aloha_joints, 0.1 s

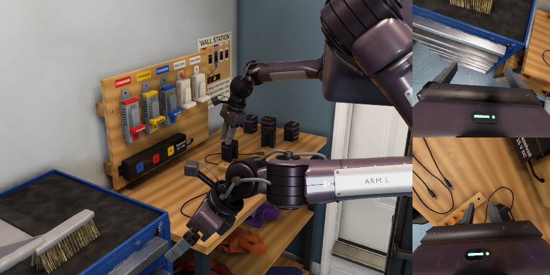R joints 12 40 -2 69 -63 -39 13, 506 -429 131, 27 8 -96, 69 -71 14, 32. L joints -42 3 22 129 -31 -43 22, 364 302 219, 65 -1 -76, 0 -100 1, 110. Torso joints 945. Base. Camera 68 941 719, 33 -87 -37, -94 -34 -3
[-0.739, 0.044, 0.378, 2.254, -0.542, -0.742, 0.388, 1.00, 0.205, 0.695, -0.033, 1.200, -1.108, -0.688, 0.227, 0.29, 0.945, 0.000, 0.000, 0.000]

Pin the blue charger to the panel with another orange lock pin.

[-0.740, 0.044, 0.379, 2.254, -0.542, -0.742, 0.388, 1.00, 0.284, 0.679, -0.119, 1.107, -1.171, -0.756, 0.198, 0.29, 0.945, 0.000, 0.000, 0.000]
